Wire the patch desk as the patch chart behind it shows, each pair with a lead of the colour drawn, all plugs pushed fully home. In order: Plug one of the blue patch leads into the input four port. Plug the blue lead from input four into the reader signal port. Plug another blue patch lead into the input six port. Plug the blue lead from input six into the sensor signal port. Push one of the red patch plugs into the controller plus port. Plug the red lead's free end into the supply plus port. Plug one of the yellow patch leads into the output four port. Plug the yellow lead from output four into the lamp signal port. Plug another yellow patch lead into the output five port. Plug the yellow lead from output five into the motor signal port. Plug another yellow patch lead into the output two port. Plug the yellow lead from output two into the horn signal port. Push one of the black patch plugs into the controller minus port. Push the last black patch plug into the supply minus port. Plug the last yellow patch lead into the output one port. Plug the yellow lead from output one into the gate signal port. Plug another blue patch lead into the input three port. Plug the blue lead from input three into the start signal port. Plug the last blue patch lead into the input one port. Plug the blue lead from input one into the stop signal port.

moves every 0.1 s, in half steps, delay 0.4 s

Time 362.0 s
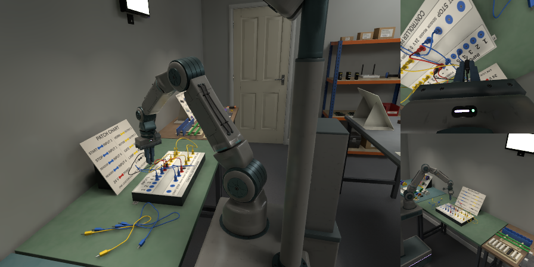C519 R441622512490599508433499425011e495516450

R561502568514468530500
R564514572512470529500
R557532564507476522500
R544552550504486514500e539540568
R525560529503494506500e521538554
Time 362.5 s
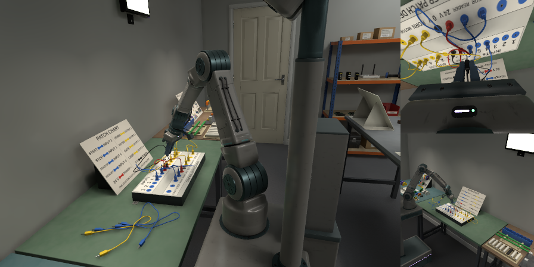C519 R458621531458589516463499407011e517515463

R511558510
R504550502
R500540500
R500528500
R501516498
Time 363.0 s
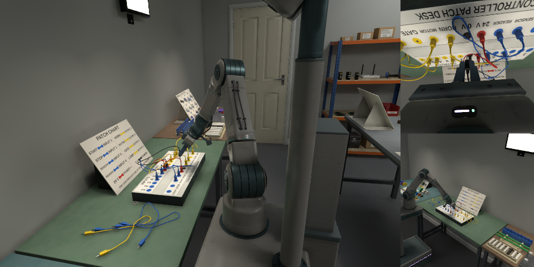C519 R469633544443581513477500403011e528524479

R500510500
R500508500
R508504493
R518502482
R526500477
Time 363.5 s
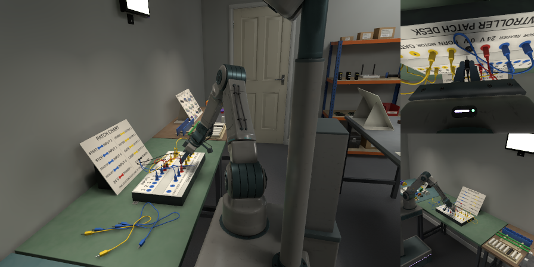C519 R469641544443581513477500403011e529528484

R530500477
R523498483
R512498490
R505500496
hold
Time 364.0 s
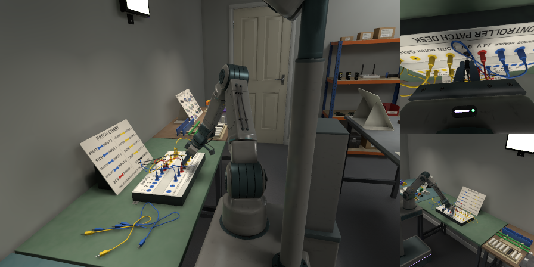C519 R473642540443581513477500403011e533527482

R493500505
R480500517
R480502517
hold
R499498502
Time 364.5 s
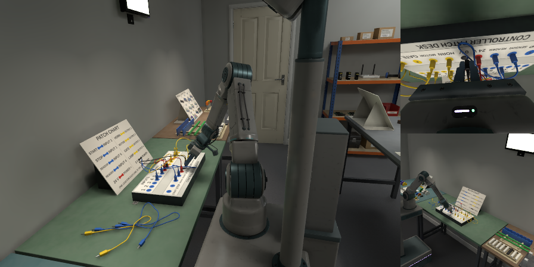C519 R476642538443581513477500403011e534526481

hold
hold
hold
hold
hold
